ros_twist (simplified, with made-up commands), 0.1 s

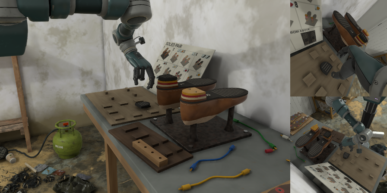R 538 37 940, 0 0 -100, 31 -95 0, 62, tips 15 8 125, 24 85 125, 6 85 125, -9 40 66, -21 39 60. Base. Camera 51 -860 1226, 46 83 -32, 87 -49 0

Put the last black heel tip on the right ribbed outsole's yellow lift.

twist: {linear: {x: 0.000, y: 0.020, z: -0.151}, angular: {x: 0.01, y: 0.01, z: -0.59}}
gripper: {position: 0.062}
thumb: {thumb_x: 0.000, thumb_y: 0.000, thumb_z: 0.000}
index: {index_x: 0.000, index_y: 0.000, index_z: 0.000}
middle: {middle_x: 0.000, middle_y: 0.000, middle_z: 0.000}
ring: {ring_x: 0.000, ring_y: 0.000, ring_z: 0.000}
little: {little_x: 0.000, little_y: 0.000, little_z: 0.000}
cmd_vel: {linear: {x: 0.000, y: 0.000}, angular: {z: 0.00}}
